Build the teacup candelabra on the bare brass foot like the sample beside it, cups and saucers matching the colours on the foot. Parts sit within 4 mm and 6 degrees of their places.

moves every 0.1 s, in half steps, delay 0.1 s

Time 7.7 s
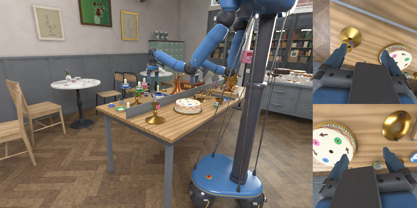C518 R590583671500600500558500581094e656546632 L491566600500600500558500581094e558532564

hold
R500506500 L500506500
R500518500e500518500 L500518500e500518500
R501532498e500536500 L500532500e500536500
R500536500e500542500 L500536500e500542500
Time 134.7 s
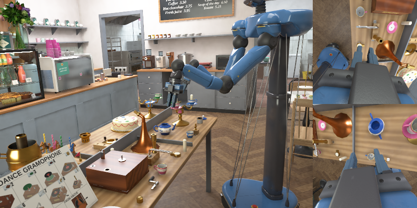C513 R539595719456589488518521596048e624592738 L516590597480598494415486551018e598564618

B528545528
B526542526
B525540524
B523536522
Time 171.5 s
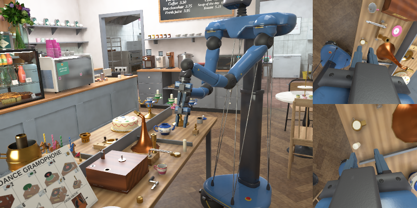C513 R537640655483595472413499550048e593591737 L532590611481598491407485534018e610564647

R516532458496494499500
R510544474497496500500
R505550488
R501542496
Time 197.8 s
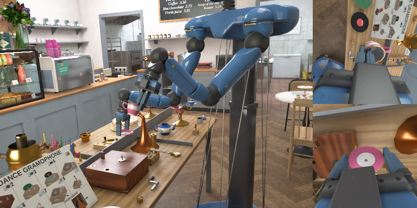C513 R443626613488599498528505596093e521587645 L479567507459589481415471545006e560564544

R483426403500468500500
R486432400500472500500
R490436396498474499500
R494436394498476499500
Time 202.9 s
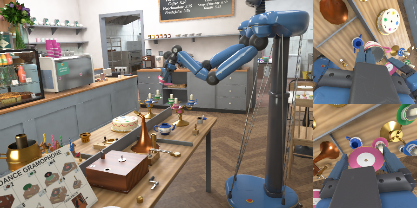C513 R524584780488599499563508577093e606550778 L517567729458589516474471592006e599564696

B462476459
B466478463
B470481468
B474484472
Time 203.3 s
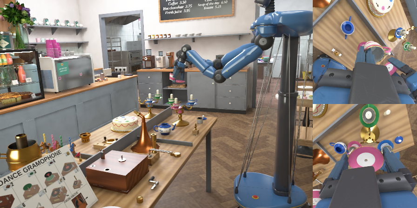C513 R549584806488599501572508569093e631551794 L536567755460589521485471595006e615564713

B479486476
B483489481
B488492487
B493495492
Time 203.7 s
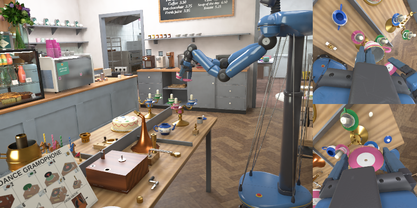C513 R563584817488599501576508565093e644551801 L548567768461589523491471595006e623564721

hold
hold
hold
B500498500
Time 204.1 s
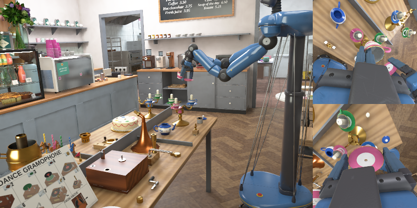C513 R564585818489599502576508564093e645550801 L548567768462589524491471595006e624564722

B501494502
B502487505
B503481508
B505475510
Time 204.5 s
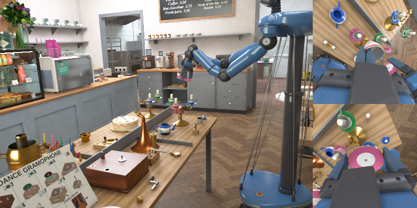C513 R564584820488599502575508565093e645550805 L548567770461589523490471595006e625564725

B507470512
B509464515
B510459517
B511454519
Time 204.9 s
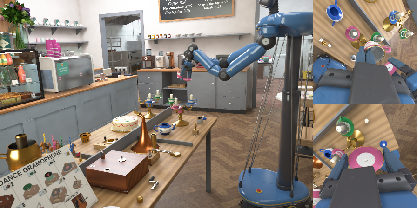C513 R562584829488599501572508569093e644550817 L549567779460589522486471595006e627564736

B511450521
B512446522
B514443524
B515439525
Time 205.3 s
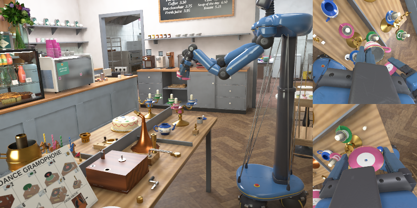C513 R559584842488599500568508573093e642550836 L549567791459589519479471593006e630564754

B516436527
B516434528
B517432528
B517431528
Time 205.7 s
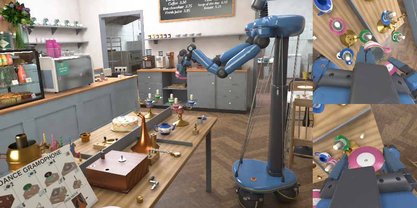C513 R553584858488599499561508579093e636550858 L548567806458589515471471591006e632564776

B517430529
B517430530
B517429530
B517431529
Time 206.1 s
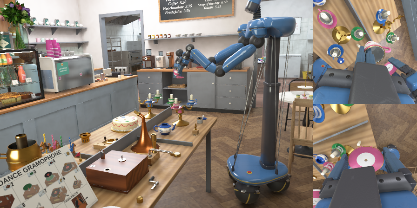C513 R546584874488599498554508584093e629550882 L546567821456589511463471588006e632564799

B517432528
B516434527
B515436527
B514439526
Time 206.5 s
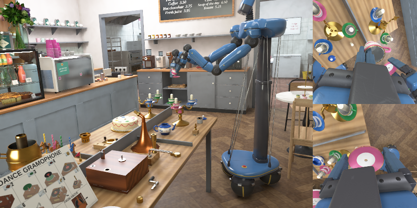C513 R538585888489599497546508588093e620550903 L542567836456589507456471585006e630564821

B514442524
B513446522
B512450521
B511454519
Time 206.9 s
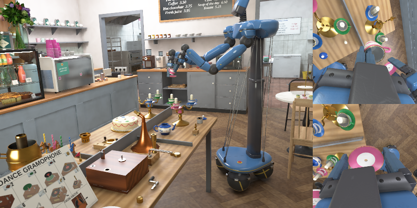C513 R530584900489599496540508591093e611550920 L538567848455589504450471582006e627564839

B510459517
B508464515
B506470513
B505476510
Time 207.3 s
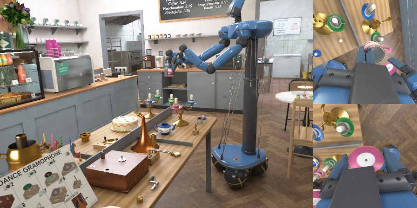C513 R525585907489599496536508593093e604550931 L534567856455589502446471579006e624564851

B504482508
B503487505
B502493503
hold
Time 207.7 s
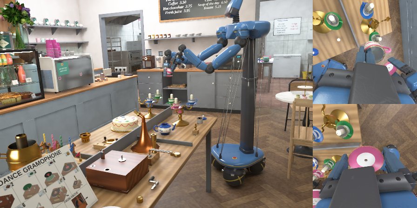C513 R523584910489599496534508594093e602550935 L533567858455589501445471578006e623564855

B502497502
B504494504
B507490507
B509487510
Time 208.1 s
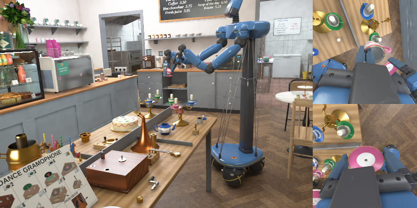C513 R521584908489599496533508594093e599550936 L533567857455589501444471577006e621564856

B512483512
B514480514
B516477516
B518475518
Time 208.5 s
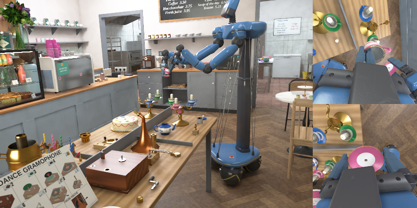C513 R514584909489599495529508595093e591550939 L527567858455589499441471575006e616564860

B520473520
B522471522
B524468523
B525466525
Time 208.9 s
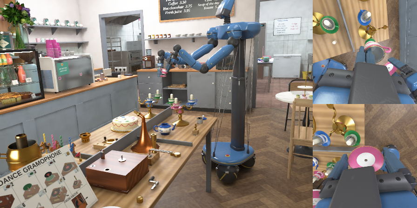C513 R503584907490599495523508597093e578550942 L520567858455589496436471571006e608564866

B526464527
B528463528
B529461528
B530460529
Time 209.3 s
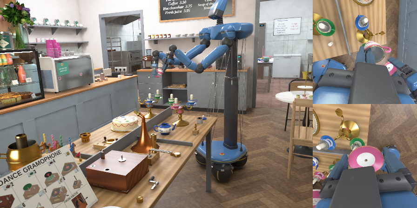C513 R489584905490599494514508599093e561550946 L510567857456589492430471565006e598564872

B531459531
B532458531
B532458531
B531458531
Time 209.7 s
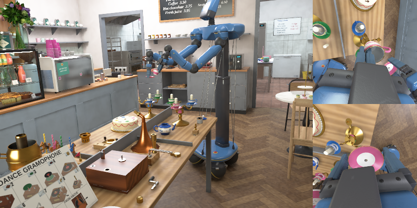C513 R474584900491599493505508600093e542550948 L499567854457589488424471559006e585564878

B532457532
B532457532
B531458531
B530459530
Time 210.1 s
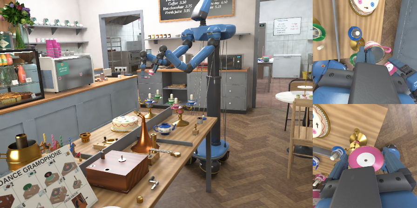C513 R459584894492599492495508600093e522550948 L489567851458589484419471551006e572564883

B530460530
B530461529
B528462528
B527464527
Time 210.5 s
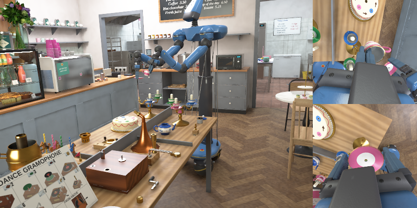C513 R446584887492599491486508599093e504550947 L479567847460589480415471543006e559564886

B525466525
B523468523
B522470522
B520473520
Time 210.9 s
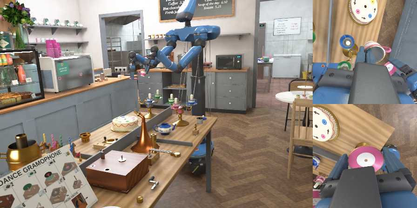C513 R435585881493599491479508598093e489550944 L472567843461589477412471537006e549564888

B518476518
B516478516
B514481514
B512484512
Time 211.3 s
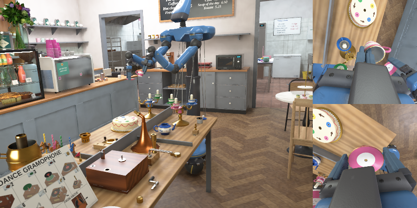C513 R428585876494599490474508596093e479550942 L467567840462589475410471533006e542564888

B509487510
B507490507
B504493505
hold
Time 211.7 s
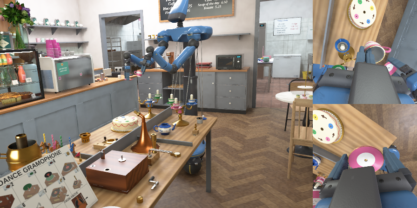C513 R425585873494599490472508596093e474550941 L464567838463589475409471530006e538564889

hold
R504500501
R506518505503494500500
R506542508504486498500
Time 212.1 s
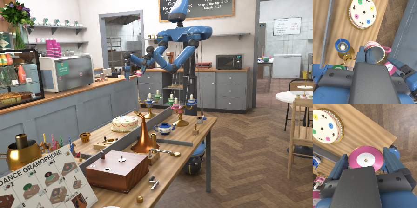C513 R426586874494599491470507595093e474551941 L465567838463589474409471530006e538564889

R510572516507476495500
R514594523508468494500
R518602529508466494500
R520594528507468495500
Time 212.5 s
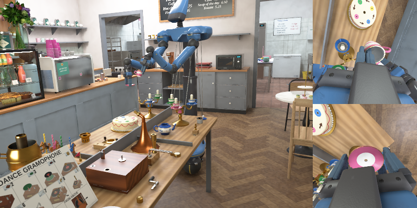C513 R429605878500600496450503587093e476558945 L465567838463589475409471530006e538564889

R519572524505476497500
R514546515504484498500
R508520507
R502504501
